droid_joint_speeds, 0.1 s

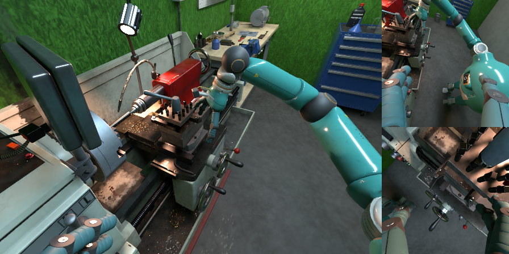R joints 94 84 -40 88 -83 98 -103, 557 -357 1115, 31 16 -94, 68 -73 10, 126, tips 0 -70 146, 12 84 140, -12 68 147. L joints 119 65 -37 86 -40 93 -101, 394 74 1325, -17 -75 -64, -98 4 22, 126, tips 0 75 145, 12 -74 147, -12 -74 147. Torso joints 428. Camera 340 88 1522, 39 -65 -65, -87 -49 -3

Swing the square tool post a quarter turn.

[0.14, -0.16, -0.08, 0.07, -0.13, 0.06, 0.90, 0.11, 0.000, 0.000, 0.000, 0.000, -0.033, 0.006, 0.000, 0.000, 0.000, 0.01, -0.03, -0.02, -0.03, -0.02, 0.01, -0.01, 0.00, 0.000, 0.000, 0.000, 0.000, 0.000, 0.000, 0.000, 0.000, 0.000, 0.000]
